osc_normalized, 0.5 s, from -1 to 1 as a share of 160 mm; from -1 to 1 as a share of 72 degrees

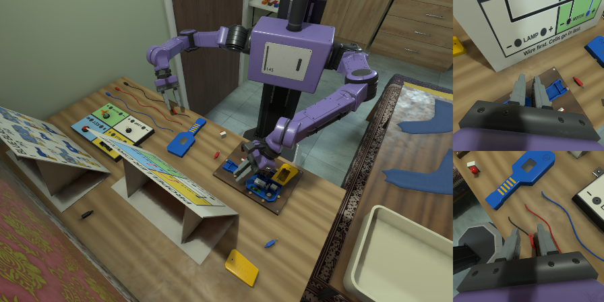R 434 -415 49, 40 42 -82, 73 -69 0, 37. L 708 -16 87, 36 -49 -79, -81 -58 -1, 17. Base. Camera 1100 77 707, -59 -21 -78, -35 94 1

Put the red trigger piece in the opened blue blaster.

[0.011, 0.007, -0.143, 0.000, 0.000, 0.000, 0.54, 0.000, 0.000, 0.000, 0.000, 0.000, 0.000, 0.64, 0.000, 0.000, 0.000]
